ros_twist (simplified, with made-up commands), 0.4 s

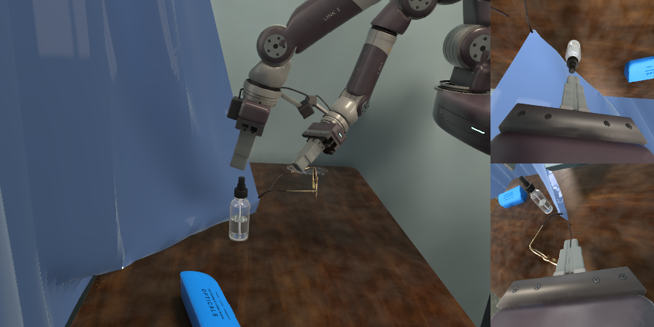R 467 -93 92, 63 49 -61, 47 -86 -21, 1. L 618 111 164, 24 -3 -97, 13 99 0, 0. Camera 636 869 432, -4 -94 -34, -100 2 5

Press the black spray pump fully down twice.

right_twist: {linear: {x: 0.000, y: 0.001, z: 0.000}, angular: {x: 0.00, y: 0.00, z: 0.00}}
right_gripper: {position: 0.000}
left_twist: {linear: {x: -0.028, y: -0.033, z: -0.005}, angular: {x: 0.07, y: 0.04, z: 0.20}}
left_gripper: {position: 0.036}
